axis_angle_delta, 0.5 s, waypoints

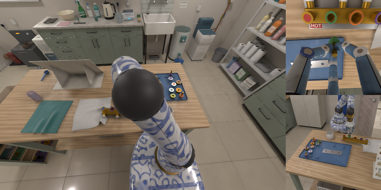R 412 203 1025, 1 1 -100, 56 83 1, 4, tips 0 -8 146, 11 6 146, -8 4 146. Base. Head -4 54. Camera 13 146 1588, 59 -4 -81, -7 -100 0

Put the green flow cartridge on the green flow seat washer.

position: -4.7 -0.6 0.3; rotation: -0.39 0.88 -0.26 0.7; gripper: 0.0; thumb: 0.0 1.2 -0.7; index: -1.6 -0.9 -1.0; middle: 1.7 -0.8 -1.1
base: 0.0 0.0 0.0
